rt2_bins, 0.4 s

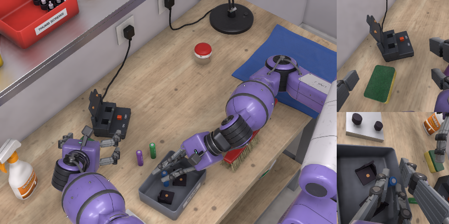R 527 200 983, 50 58 -64, 86 -31 40, 15. L 746 264 1019, 47 -69 -55, -84 -54 -3, 128. Camera -11 738 2201, 43 -45 -78, -75 -66 -3

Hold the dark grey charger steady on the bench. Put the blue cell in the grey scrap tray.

0 128 128 125 127 128 128 238 128 128 128 128 128 128 0
